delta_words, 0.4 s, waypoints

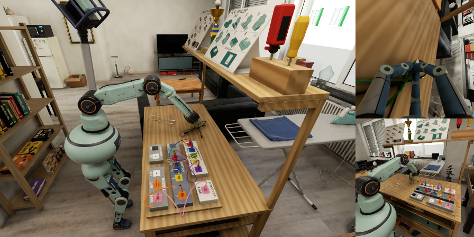R 157 704 1182, 21 58 78, 91 -41 6, 5, tips 0 -13 146, 5 3 143, -9 8 145. Base. Camera 1580, 0 50 87, 100 0 0

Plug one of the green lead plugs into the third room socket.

R left 30 up 59 near 12 tipnear 6 cw 7 tipleft 2 close 5t500512493i493496496m513489491 B500500500
